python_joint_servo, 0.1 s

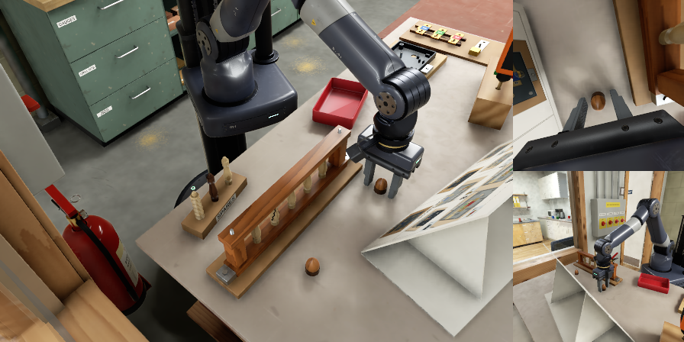R joints -17 48 65 0 67 -101, 585 163 926, 0 0 -100, -89 -46 0, 44. Torso joints 487. Camera 1033 -223 1561, -67 19 -72, 34 94 -7
arm.servo_j([-0.298, 0.839, 1.130, 0.004, 1.172, -1.758])
arm.gripper.move(0.044)
torso.move(0.487)

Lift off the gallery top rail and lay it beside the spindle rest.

arm.servo_j([-0.298, 0.831, 1.125, 0.004, 1.185, -1.758])
